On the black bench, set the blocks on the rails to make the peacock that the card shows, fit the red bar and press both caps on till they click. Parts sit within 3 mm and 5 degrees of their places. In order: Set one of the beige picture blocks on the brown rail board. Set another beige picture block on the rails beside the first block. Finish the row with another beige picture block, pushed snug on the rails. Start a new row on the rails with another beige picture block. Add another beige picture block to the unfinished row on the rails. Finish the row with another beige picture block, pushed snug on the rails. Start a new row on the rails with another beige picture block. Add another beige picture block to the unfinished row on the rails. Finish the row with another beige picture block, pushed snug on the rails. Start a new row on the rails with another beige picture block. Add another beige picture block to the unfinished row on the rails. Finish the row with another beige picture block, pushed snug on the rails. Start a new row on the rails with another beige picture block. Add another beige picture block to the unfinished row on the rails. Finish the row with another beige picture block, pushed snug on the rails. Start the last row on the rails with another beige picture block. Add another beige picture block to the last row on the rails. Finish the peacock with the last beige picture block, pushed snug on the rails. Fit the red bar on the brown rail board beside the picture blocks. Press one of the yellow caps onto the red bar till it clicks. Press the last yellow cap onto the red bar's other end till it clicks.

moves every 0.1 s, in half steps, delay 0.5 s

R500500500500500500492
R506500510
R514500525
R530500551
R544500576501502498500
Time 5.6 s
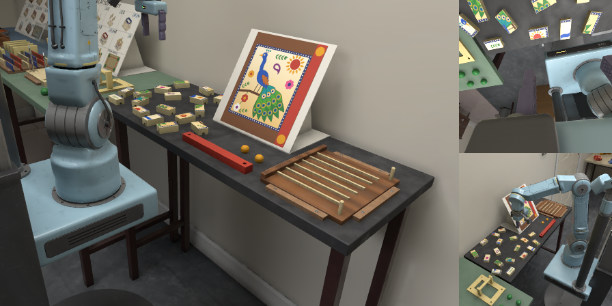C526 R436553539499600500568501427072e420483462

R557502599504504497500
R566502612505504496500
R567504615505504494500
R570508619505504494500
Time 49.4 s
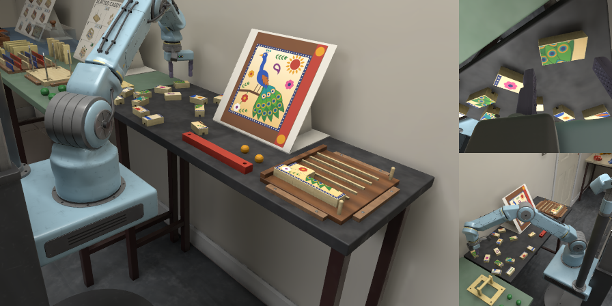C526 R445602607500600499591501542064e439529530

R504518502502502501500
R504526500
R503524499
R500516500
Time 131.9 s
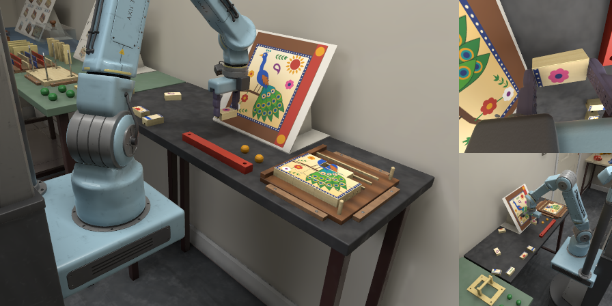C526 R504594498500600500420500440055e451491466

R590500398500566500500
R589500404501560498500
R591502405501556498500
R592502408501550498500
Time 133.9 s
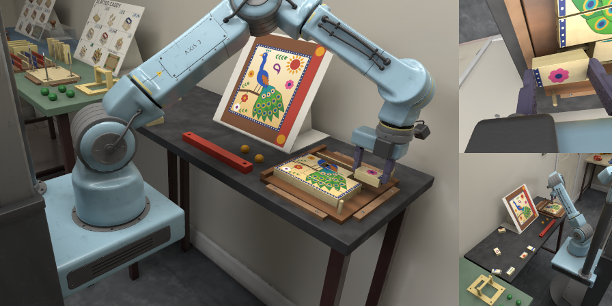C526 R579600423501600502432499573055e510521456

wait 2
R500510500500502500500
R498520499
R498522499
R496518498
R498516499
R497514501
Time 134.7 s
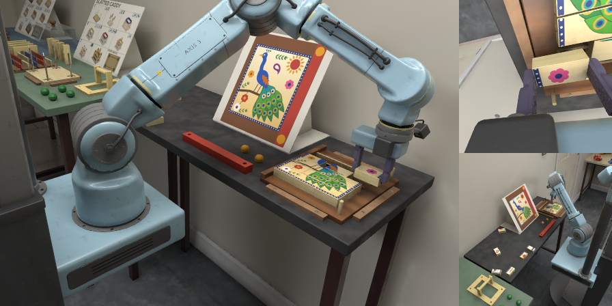C526 R579600423501600502432499573055e510521456

R495508506
R490504511
R488502514
R486502513500500500510
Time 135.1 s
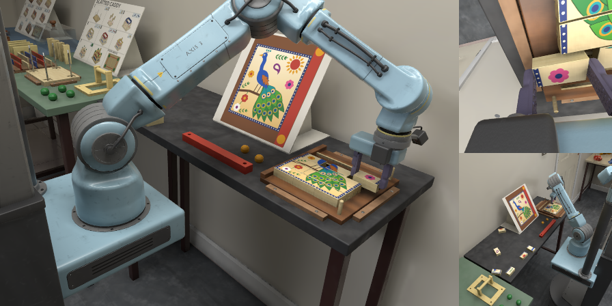C526 R579604423501600502432499574055e511523456

R492502507500500500503
hold
hold
hold
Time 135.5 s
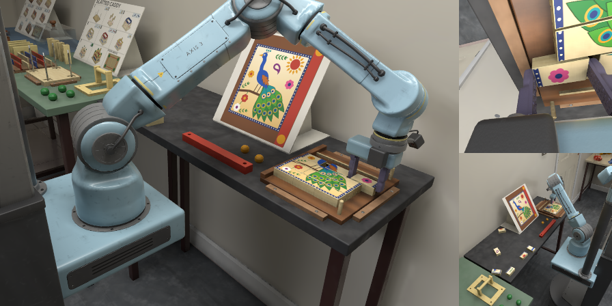C526 R577606424501600502432499573055e511523457

hold
hold
hold
R499498502506500505500
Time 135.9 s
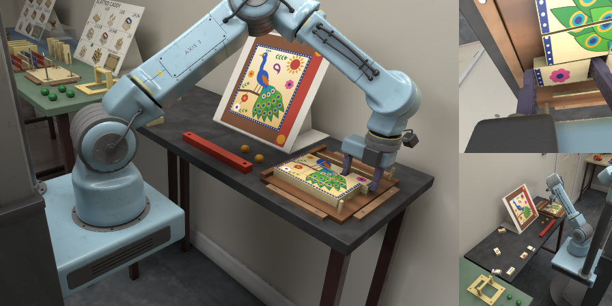C526 R576606426501600502432499574058e510522459

R499498502513500514500
R501500498518500518500
R500500500520500517500
R495500504514500512500
R491500509508500506500
R489500512
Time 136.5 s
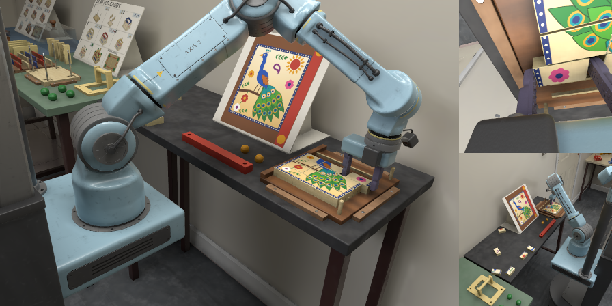C526 R576606426500600504432497573058e510522458

R490500511
R493500510
R495500504
hold
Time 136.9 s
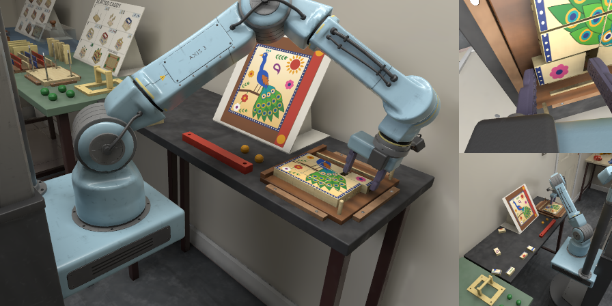C526 R575606426488598516433480572058e514524451

hold
R503500499
R504498497
R504486497
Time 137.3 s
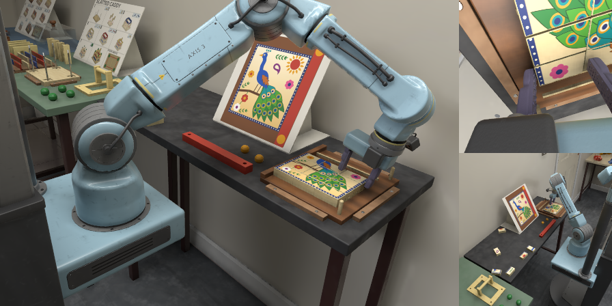C526 R573606429487598517433479572058e513523452

R497472501
R480464512500498500500
R459466528499494502506
R432474550499486502500
R413482565498480499500
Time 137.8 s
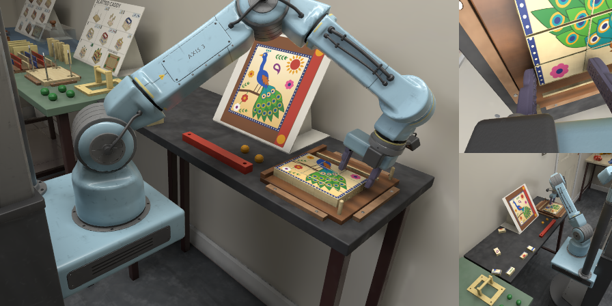C526 R574606428487598517433479572058e513523452

R405490572496472495500
R401496575493466492500
R400498577490460488500
R401498580488456485500
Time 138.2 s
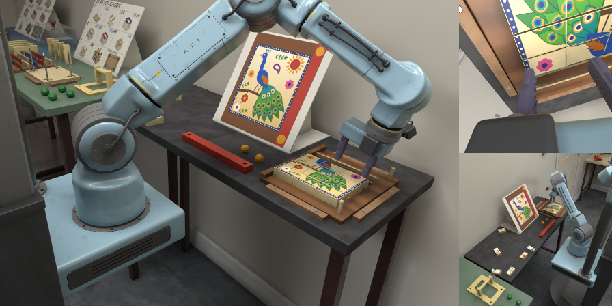C526 R569599431487598517432479570062e508518453

R405498580489454483500
R402498582492452485500
R399498583497450489500
R399498583498450495500
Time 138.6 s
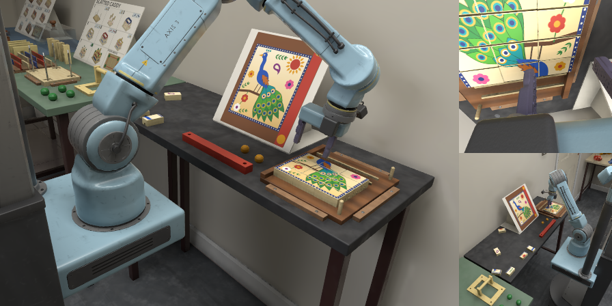C526 R549597446487599511419483556064e490505462

R394498585499450497500
R395500583500452500500
R395500583501452503500
R392500584501452503500
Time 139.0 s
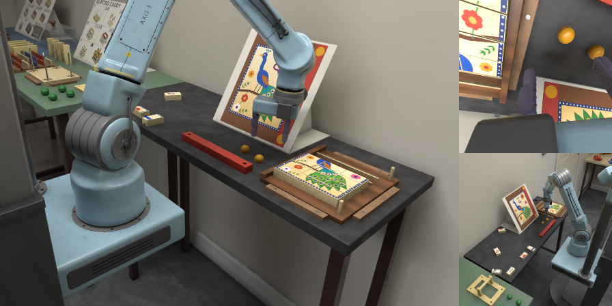C526 R528597463498600501403498526064e466495465

R393500582500456500500
R391500581500460500500
R389502580499462502500
R393502578499466502500
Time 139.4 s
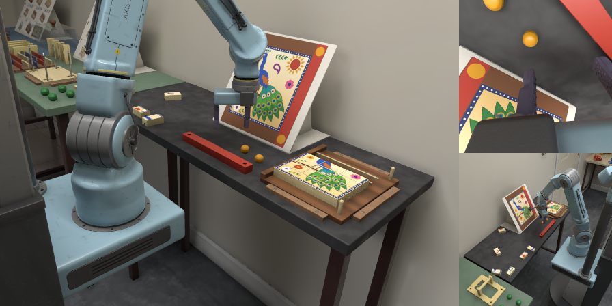C526 R505597481501600500401501488064e450489461

R390504579502474501500
R396508571502482501500
R411514560502488501500
R430520549
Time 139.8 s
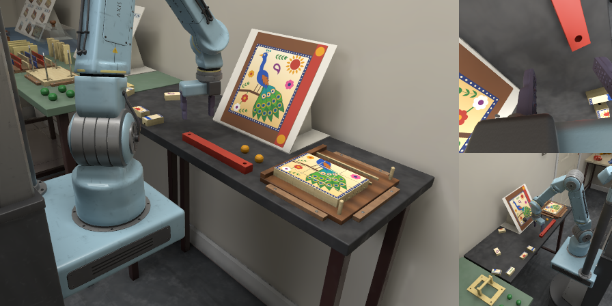C526 R481597499501600500410501456064e440488460

R460522529
R481524515
R495514504
hold
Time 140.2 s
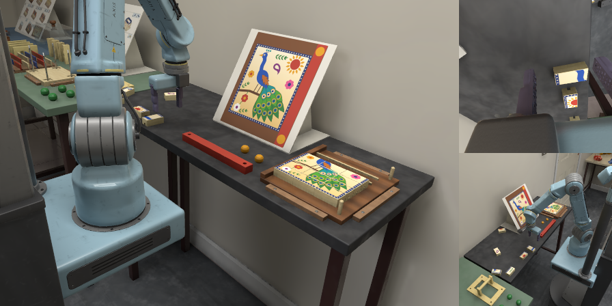C526 R459598515501600500421500439064e432490464

R500500500
hold
hold
hold
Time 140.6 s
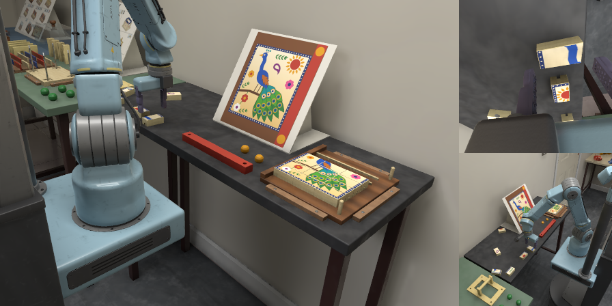C526 R448602522500600500422501437064e427493471

R501516498
R501530498
R500534500
R498526499
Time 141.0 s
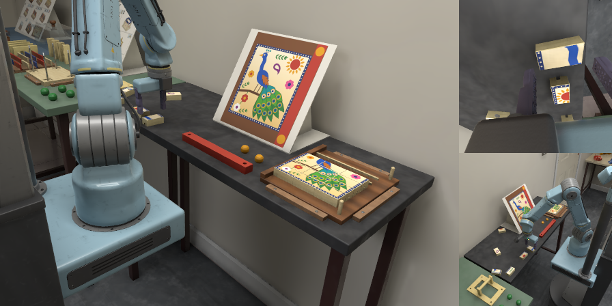C526 R448603522500600500422500437064e427493471

R498514499
hold
hold
R500500500500500500460
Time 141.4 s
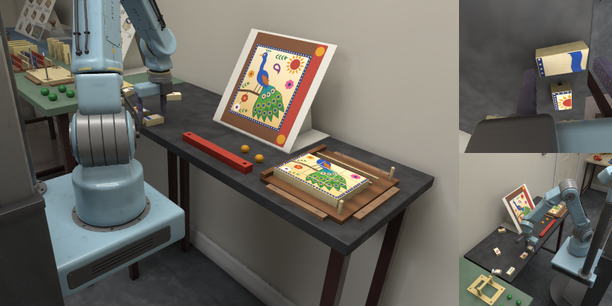C526 R448607522500600500422501437064e427494473

R500500500500500500460
R500500500500500500460
R500500500500500500460
R500500500500500500490
R500500500500500500490
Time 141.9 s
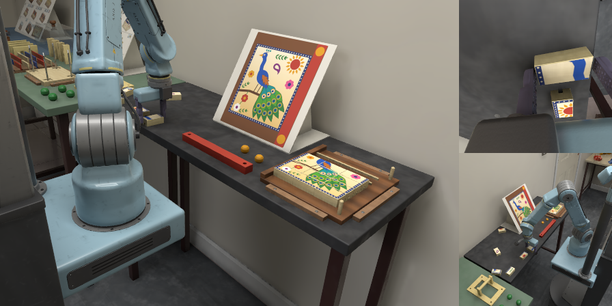C526 R448610522500600500422500437064e427495476

R502500501500500500490
hold
R500500500
hold
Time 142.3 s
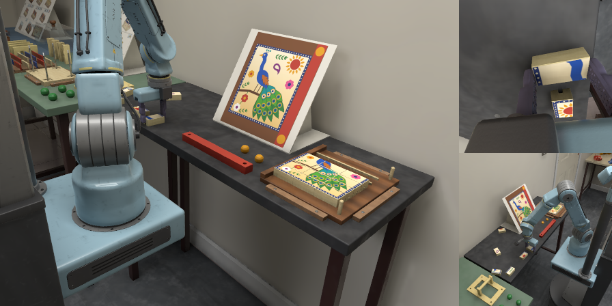C526 R448610522500600500422500437055e427495476

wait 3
R500482500
R503464499
R515448492500496500500
R533442483497492501500
R564450468497482501500
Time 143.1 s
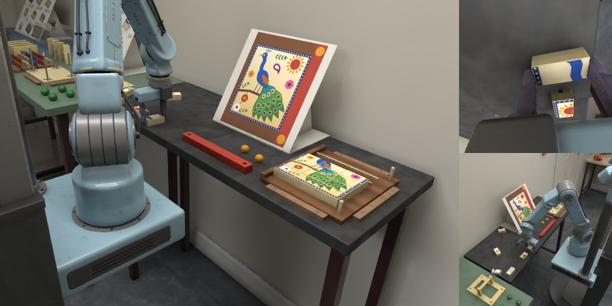C526 R448610522500600500422500437055e427496476

R590464456500470500500
R603480447500458500500
R605492444498450499500
R605500444498444499500
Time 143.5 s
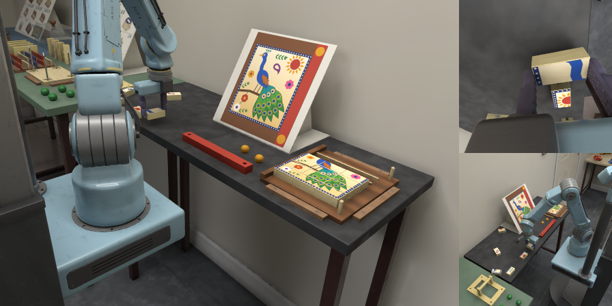C526 R449603522500600501423501436055e428493471

R605502444498440499500
R602500445500438500500
R599500443499438502500
R595502441498438499500e544506498
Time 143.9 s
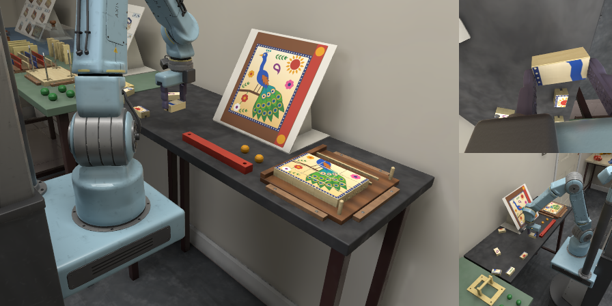C526 R467595513500600501439500421055e437488462

R596502439498436499500e546506499
R600500437500436500500e555508494
R606500433502438501500e562512489
R604502432502442501500
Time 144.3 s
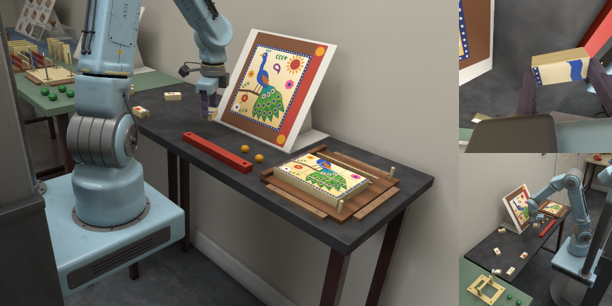C526 R489594501500600501479500402055e447488459

R607502431500448500500
R610504430500456500500
R605506435501464498500
R598510440501476498500
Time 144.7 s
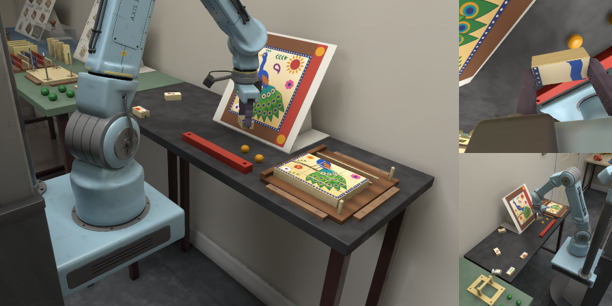C526 R510594487500600500526500403055e458489458

R583516452
R553520471500498500500
R530522486
R511516497
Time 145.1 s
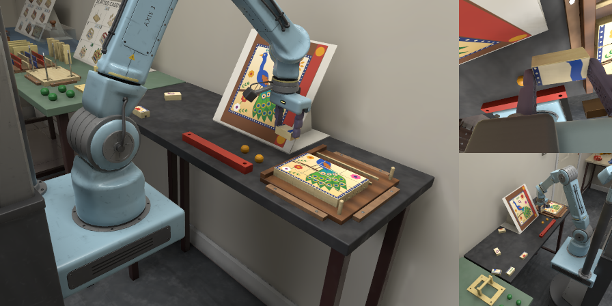C526 R533595473499600501560501420055e473493455

hold
hold
hold
R500510500
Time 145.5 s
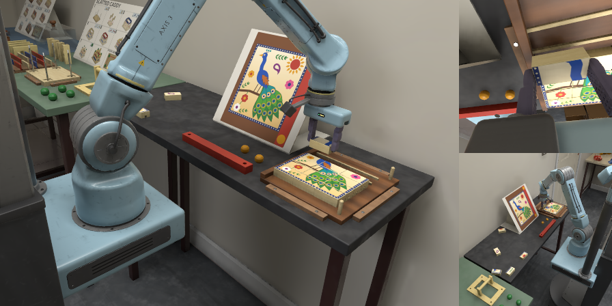C526 R551598462499600501569502427055e486500453

R498518499500502500500
R498520499
R498518499
R498516499
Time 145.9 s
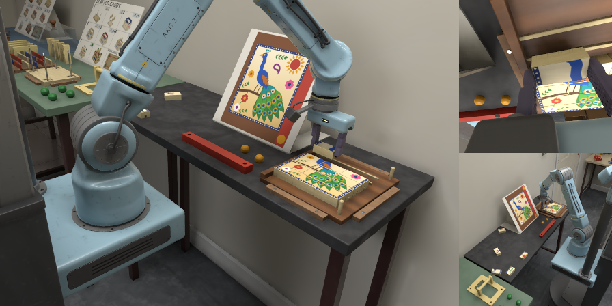C526 R552600462499600501569501427055e488501453

R498514499
R500510500
R502506501500500500510
R500502500501500498509
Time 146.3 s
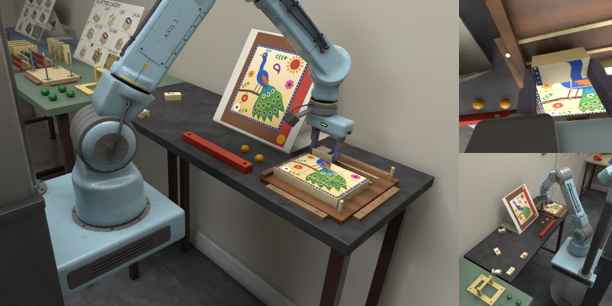C526 R552603462499600501568501427055e490502453

hold
R500500500500500500500
hold
hold
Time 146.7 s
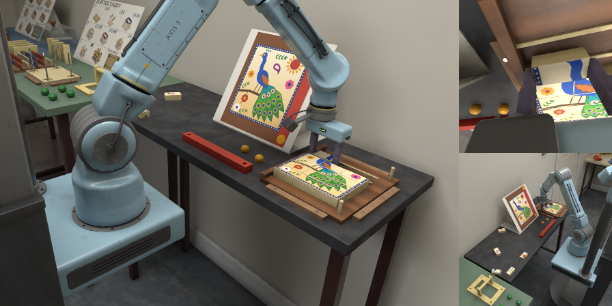C526 R552606462499600501568501427055e491503454

hold
R500484500
R495468504
R477462519
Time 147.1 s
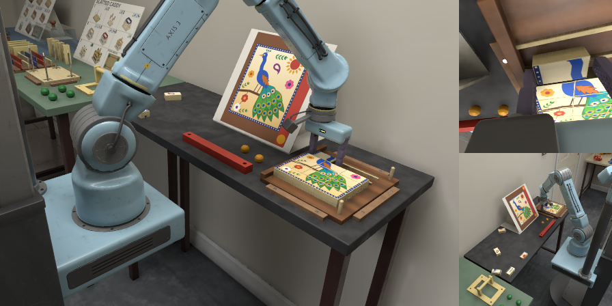C526 R552606462500600501568501427064e491503454

R456466538
R429474560
R410482575
R404492583
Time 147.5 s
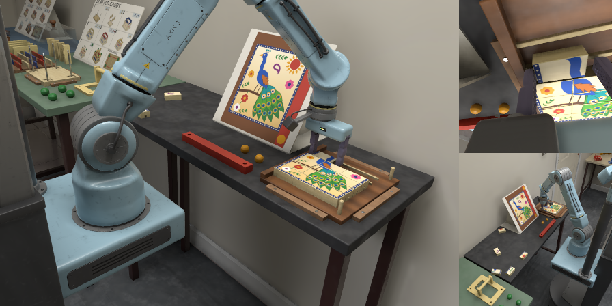C526 R552604462500600501568501427064e491503453

R403498585498500499500
R401500589498502499500
R400500590500508500500
R406500591500524500500e446496535
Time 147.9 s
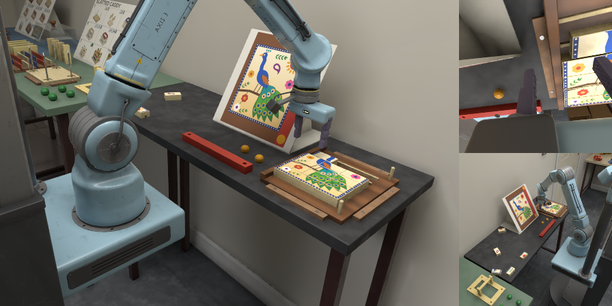C526 R540598472500600501568501427064e481497455

R411500596500542500500e446502544
R413500599500560500500
R420500599500570500500
R427500599500578500500
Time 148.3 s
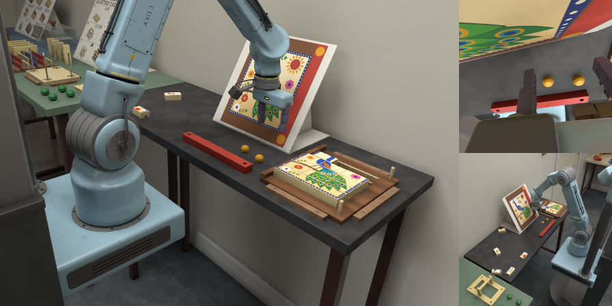C526 R518597490500600500567500426064e467493459

R432502593502582501500
R434502594503590499500
R437500593501592498500
R436500595500592500500
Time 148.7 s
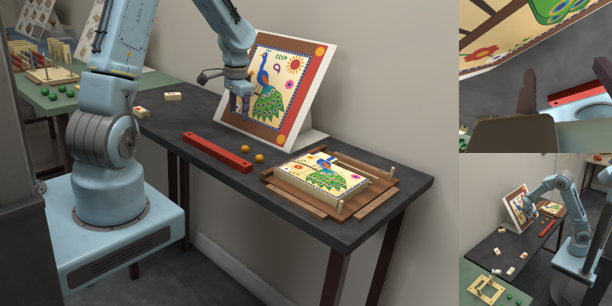C526 R499597511501600500537500407064e456493468

R437502593502590501500
R437502593503586499500
R437502596503578499500
R439504597503566499500
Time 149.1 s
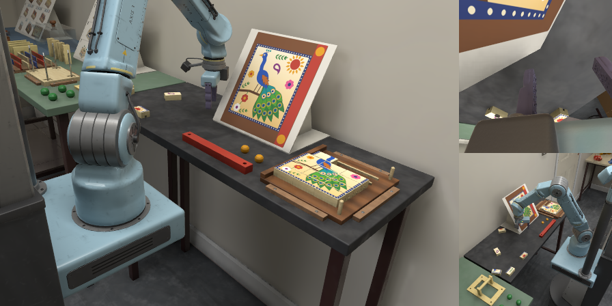C526 R485597531501600500475500403064e444497480

R441508598503554499500
R447516590500536500500
R461520577500518500500
R479524550502506501500
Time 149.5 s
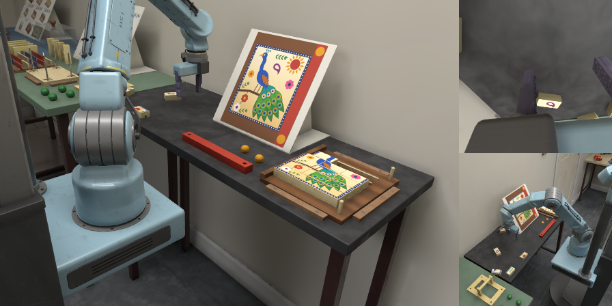C526 R470597552500600500421500439064e431506492

R490524524502502501500
R500518509
hold
hold
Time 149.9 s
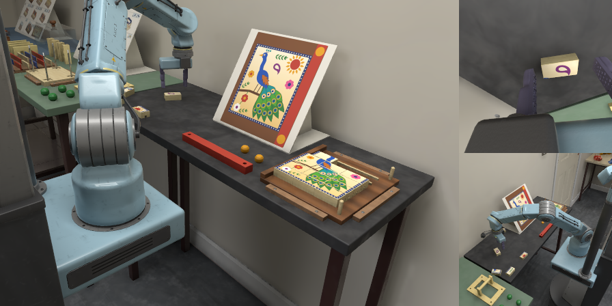C526 R458599572500600499405500470064e422519504

R500500500
R500502500
R500512500
R502522501500498500500
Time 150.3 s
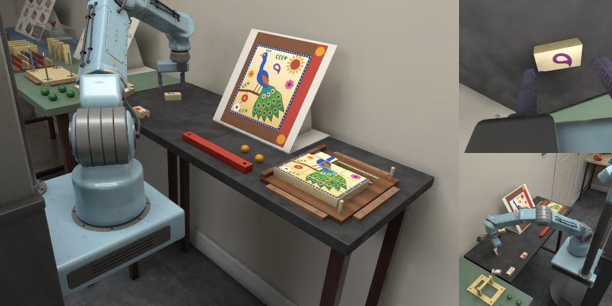C526 R456603577500600500404500471064e421526509

R502526501
R500526500
R500516500
hold
hold
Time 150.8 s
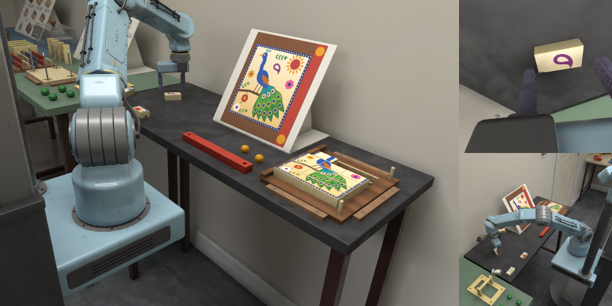C526 R456604577500600500404500471064e421526509

R500500500500500500460
R500500500500500500460
R500500500500500500460
R500502500500500500490
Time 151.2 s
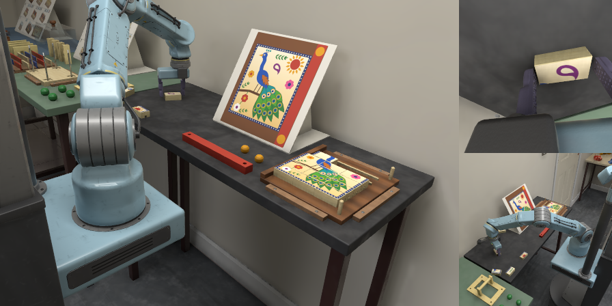C526 R456609577500600500404500470064e421528511

R500500500500500500490
R500500500500500500490
hold
hold
